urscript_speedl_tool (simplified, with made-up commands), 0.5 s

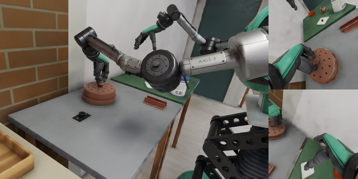R 80 140 919, 0 100 -1, -86 0 51, 96, tips 15 -12 123, 21 106 124, 4 106 125, -13 107 122, -28 104 102. L -114 279 740, 0 100 2, -35 2 -94, 27, tips 15 -25 124, 22 -67 126, 4 -67 125, -13 -61 122, -28 -63 110. Camera 372, 6 38 92, 99 -15 0

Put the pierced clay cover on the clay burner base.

right: speedl(in_tool([0.000, 0.000, 0.000, 0.00, 0.00, 0.00]), a=5)
right: rq_move(0)
right: set_thumb([0.000, 0.000, 0.000])
right: set_index([0.000, 0.000, 0.000])
right: set_middle([0.000, 0.000, 0.000])
right: set_ring([0.000, 0.000, 0.000])
right: set_little([0.000, 0.000, 0.000])
left: speedl(in_tool([0.075, 0.033, -0.108, 0.00, 0.00, 0.00]), a=5)
left: rq_move(32)
left: set_thumb([0.000, 0.049, 0.002])
left: set_index([-0.002, -0.049, 0.000])
left: set_middle([0.002, -0.053, 0.000])
left: set_ring([0.002, -0.053, 0.000])
left: set_little([0.001, -0.063, -0.009])
